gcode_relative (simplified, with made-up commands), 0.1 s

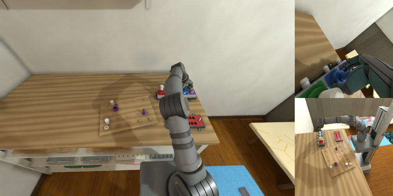R 597 -127 69, -1 1 -100, 26 -97 -1, 34, tips 15 15 105, 21 61 106, 6 61 105. Base. Camera 21 157 583, 70 -2 -72, -3 -100 0

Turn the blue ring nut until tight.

G91 G1 X0.4 Y-0.1 Z-0.9 A0.1 B0.2 C11.1 S40.1
M100 (thumb) -0.1 2.3 0.0
